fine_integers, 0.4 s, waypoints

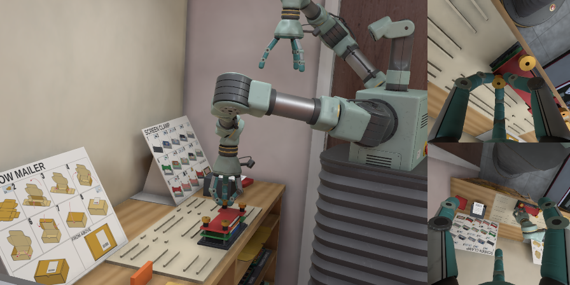R 381 1 512, 0 0 -100, 0 100 0, 142, tips 0 -82 147, 71 41 147, -71 41 147. L 452 230 87, 0 0 -100, -100 -4 0, 18, tips 0 18 146, 14 -9 146, -15 -7 145. Base. Camera -282 1517 577, 51 -84 -20, -85 -53 6
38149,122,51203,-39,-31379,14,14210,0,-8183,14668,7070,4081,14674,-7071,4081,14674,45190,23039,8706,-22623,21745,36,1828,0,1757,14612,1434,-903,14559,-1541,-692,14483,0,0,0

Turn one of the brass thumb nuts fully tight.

38149,142,51202,-38,-31378,1,14210,0,-8180,14669,7068,4079,14675,-7068,4079,14675,45245,23082,8727,-21639,22658,57,284,0,250,13896,-370,394,13357,637,198,13189,7,15,0
